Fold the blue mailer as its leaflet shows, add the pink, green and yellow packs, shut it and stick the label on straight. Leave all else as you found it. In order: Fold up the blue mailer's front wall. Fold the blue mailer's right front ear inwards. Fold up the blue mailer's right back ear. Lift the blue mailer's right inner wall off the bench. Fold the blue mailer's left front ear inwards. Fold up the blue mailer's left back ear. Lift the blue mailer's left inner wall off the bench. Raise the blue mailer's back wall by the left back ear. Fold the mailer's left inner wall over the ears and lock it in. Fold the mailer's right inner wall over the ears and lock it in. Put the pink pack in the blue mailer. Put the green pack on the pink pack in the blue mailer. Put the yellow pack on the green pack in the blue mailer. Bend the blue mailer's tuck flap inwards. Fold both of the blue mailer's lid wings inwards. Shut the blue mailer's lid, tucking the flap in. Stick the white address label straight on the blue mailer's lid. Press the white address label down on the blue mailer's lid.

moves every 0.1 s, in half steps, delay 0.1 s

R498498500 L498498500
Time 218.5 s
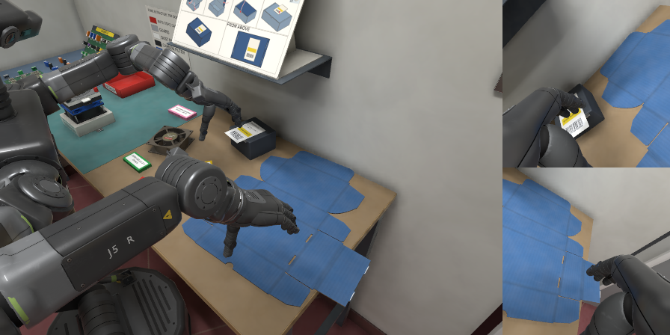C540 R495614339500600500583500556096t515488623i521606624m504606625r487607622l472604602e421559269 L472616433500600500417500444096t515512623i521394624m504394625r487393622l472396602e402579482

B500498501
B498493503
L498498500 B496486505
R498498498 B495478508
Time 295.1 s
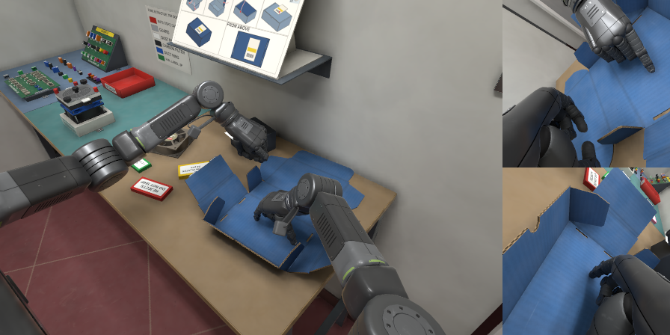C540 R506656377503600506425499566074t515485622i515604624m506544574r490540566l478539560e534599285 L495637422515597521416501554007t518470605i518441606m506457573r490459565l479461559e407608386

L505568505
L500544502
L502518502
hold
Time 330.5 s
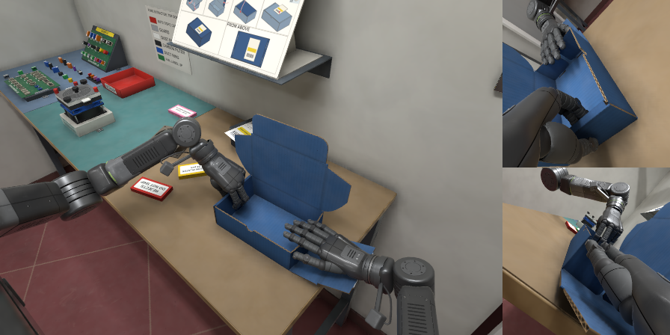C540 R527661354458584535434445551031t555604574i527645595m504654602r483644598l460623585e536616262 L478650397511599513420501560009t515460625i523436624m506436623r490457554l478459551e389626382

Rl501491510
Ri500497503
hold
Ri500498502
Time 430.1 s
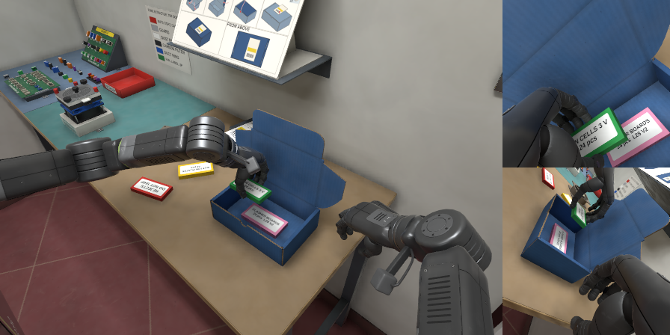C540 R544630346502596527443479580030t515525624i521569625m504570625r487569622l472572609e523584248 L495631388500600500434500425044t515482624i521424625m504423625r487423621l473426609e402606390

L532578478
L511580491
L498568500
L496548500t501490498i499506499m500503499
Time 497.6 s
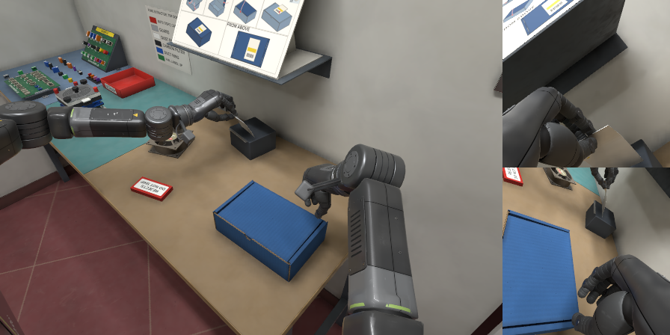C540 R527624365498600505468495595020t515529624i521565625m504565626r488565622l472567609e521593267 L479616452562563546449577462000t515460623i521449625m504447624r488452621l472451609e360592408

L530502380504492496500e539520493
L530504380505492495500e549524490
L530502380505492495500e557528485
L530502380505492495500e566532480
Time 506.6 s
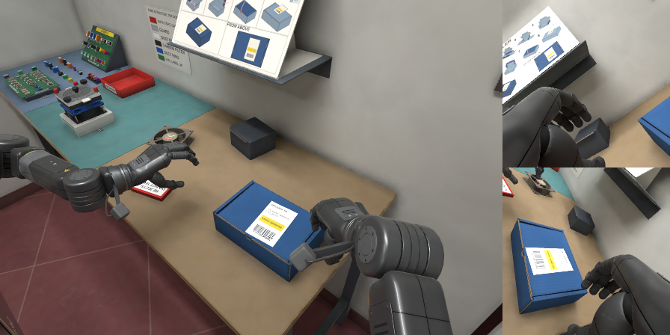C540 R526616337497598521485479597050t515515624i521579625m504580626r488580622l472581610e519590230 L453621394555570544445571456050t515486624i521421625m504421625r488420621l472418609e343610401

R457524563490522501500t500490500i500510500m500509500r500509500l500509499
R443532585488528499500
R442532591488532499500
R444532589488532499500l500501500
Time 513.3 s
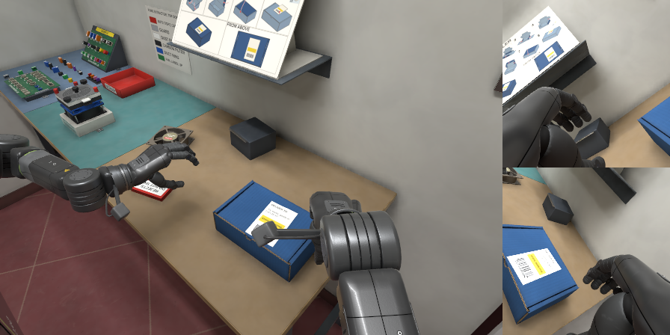C540 R522611337502598521511479597070t515504624i521589625m504589626r487589622l472591608e519588227 L453621394555570544445571456050t515486624i521421625m504421625r488420621l472418609e343609401

hold
hold
hold
hold
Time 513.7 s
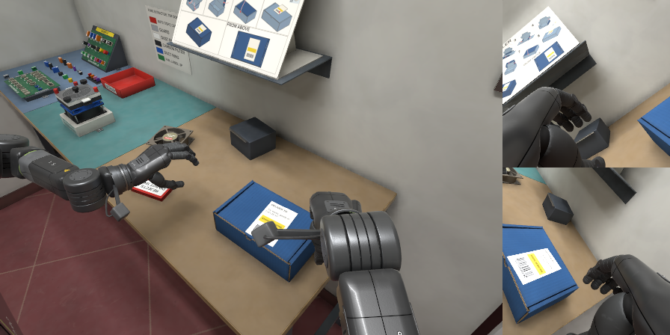C540 R522611336502598521511479597070t515504624i521589625m504589626r487589622l472591608e519588227 L453621394556570544445571456050t515486624i521421625m504421625r488420621l472418609e343609401

hold
hold
hold
hold
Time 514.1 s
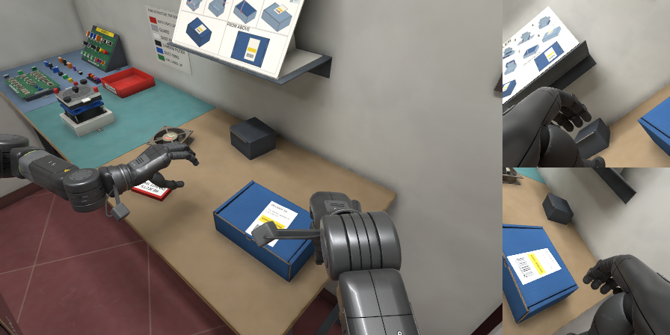C540 R522611336502598521511479597070t515504624i521589625m504589626r487589622l472591608e519588227 L453621394556570544445571456050t515486624i521421625m504421625r488420621l472418609e343609401

done
